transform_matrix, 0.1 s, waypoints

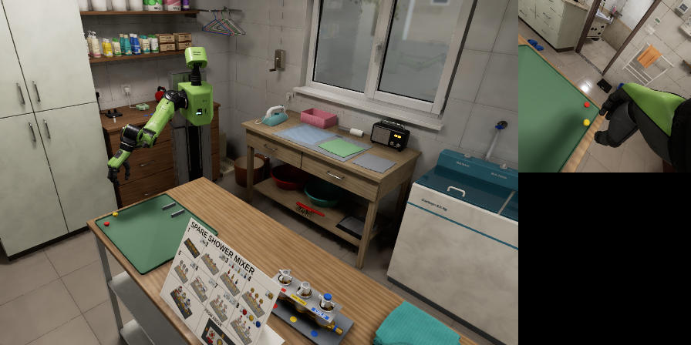R 588 -582 996, -1 0 -100, 41 -91 -1, 32, tips 15 24 124, 24 70 126, 6 70 125, -10 40 66. Base. Camera 2058 -743 1775, -75 46 -47, 50 86 3
matrix: 0.914 0.406 -0.010 0.588 0.406 -0.914 0.003 -0.582 -0.007 -0.007 -1.000 0.996; gripper: 0.032; thumb: 0.015 0.024 0.124; index: 0.024 0.070 0.126; middle: 0.006 0.070 0.125; ring: -0.010 0.040 0.066
base: 0.000 0.000 0.000

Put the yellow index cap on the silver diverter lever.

matrix: 0.913 0.408 -0.009 0.588 0.408 -0.913 0.004 -0.581 -0.006 -0.008 -1.000 0.996; gripper: 0.030; thumb: 0.015 0.023 0.124; index: 0.024 0.070 0.125; middle: 0.006 0.071 0.126; ring: -0.010 0.040 0.065
base: 0.014 -0.001 -0.096
